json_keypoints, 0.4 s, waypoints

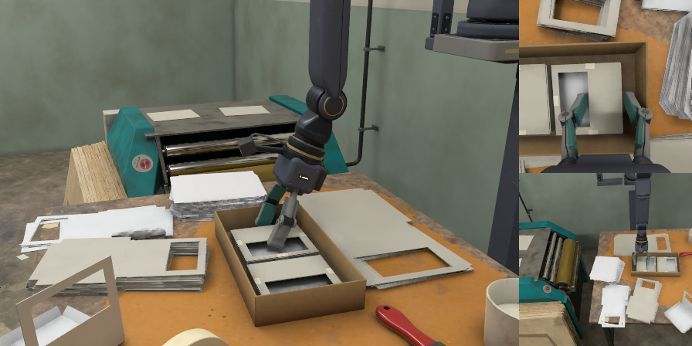R 535 26 24, 39 -2 -92, -5 -100 0, 62. Camera 796 757 402, -30 -89 -34, -95 31 0
{"arm": {"points": [487.8, 28.6, 134.9, 536.6, 66.8, 24.3, 532.7, -15.1, 24.6]}}

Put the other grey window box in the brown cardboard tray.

{"arm": {"points": [488.0, 28.5, 172.1, 536.8, 66.9, 61.5, 532.8, -15.1, 61.7]}}
